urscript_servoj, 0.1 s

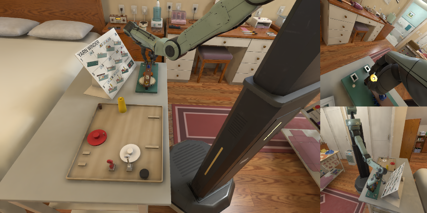R joints -22 38 59 -36 -110 106, 677 109 79, 1 0 -100, -5 -100 0, 20, tips 19 36 148, 31 74 150, 7 78 150, -13 52 67. Torso joints 633. Base. Camera -282 526 630, 62 -35 -70, -45 -89 5
servoj([-0.3814, 0.6711, 1.0237, -0.6280, -1.9186, 1.8584])
rq_move(210)
set_thumb([0.019, 0.036, 0.148])
set_index([0.031, 0.074, 0.150])
set_middle([0.007, 0.078, 0.150])
set_ring([-0.013, 0.052, 0.067])
set_torso([0.633])
set_base([0.000, 0.000, 0.0000])

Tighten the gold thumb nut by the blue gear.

servoj([-0.3700, 0.7186, 0.9428, -0.5889, -1.9564, 1.9673])
rq_move(209)
set_thumb([0.020, 0.036, 0.148])
set_middle([0.007, 0.079, 0.150])
set_base([0.000, 0.000, 0.0002])
